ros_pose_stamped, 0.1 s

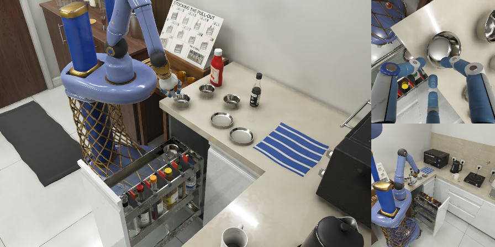R 375 -4 556, 12 34 -93, 97 14 18, 32, tips 0 -24 146, 21 12 146, -21 12 146. Base. Camera 980 -1163 1480, -33 69 -65, 90 43 1
pose: {position: {x: 0.3746, y: -0.0043, z: 0.5560}, orientation: {x: -0.631, y: -0.754, z: -0.171, w: 0.064}}
gripper: {position: 0.0316}
thumb: {thumb_x: 0.0000, thumb_y: -0.0236, thumb_z: 0.1464}
index: {index_x: 0.0209, index_y: 0.0115, index_z: 0.1462}
middle: {middle_x: -0.0208, middle_y: 0.0117, middle_z: 0.1462}
base: {forward: 0.0000, left: 0.0000, turn_left: 0.000}

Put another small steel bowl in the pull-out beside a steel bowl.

pose: {position: {x: 0.3749, y: -0.0036, z: 0.5528}, orientation: {x: -0.631, y: -0.754, z: -0.171, w: 0.064}}
gripper: {position: 0.0317}
thumb: {thumb_x: 0.0000, thumb_y: -0.0237, thumb_z: 0.1464}
index: {index_x: 0.0211, index_y: 0.0115, index_z: 0.1461}
middle: {middle_x: -0.0209, middle_y: 0.0117, middle_z: 0.1462}
base: {forward: 0.0001, left: 0.0002, turn_left: 0.000}
